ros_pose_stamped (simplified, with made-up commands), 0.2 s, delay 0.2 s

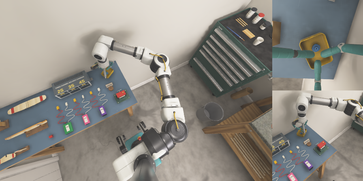R 685 -76 43, 17 5 -98, 92 -38 14, 15, tips 0 -14 167, 12 7 167, -11 7 167. Camera 137 -35 891, 31 -18 -93, -51 -86 0
pose: {position: {x: 0.6853, y: -0.0758, z: 0.0432}, orientation: {x: 0.826, y: 0.557, z: 0.083, w: 0.028}}
gripper: {position: 0.0147}
thumb: {thumb_x: 0.0000, thumb_y: -0.0137, thumb_z: 0.1671}
index: {index_x: 0.0124, index_y: 0.0067, index_z: 0.1674}
middle: {middle_x: -0.0114, middle_y: 0.0070, middle_z: 0.1669}

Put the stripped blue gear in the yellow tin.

pose: {position: {x: 0.6724, y: -0.0784, z: 0.0623}, orientation: {x: 0.826, y: 0.553, z: 0.102, w: 0.038}}
gripper: {position: 0.0277}
thumb: {thumb_x: 0.0000, thumb_y: -0.0227, thumb_z: 0.1671}
index: {index_x: 0.0193, index_y: 0.0117, index_z: 0.1674}
middle: {middle_x: -0.0194, middle_y: 0.0110, middle_z: 0.1669}
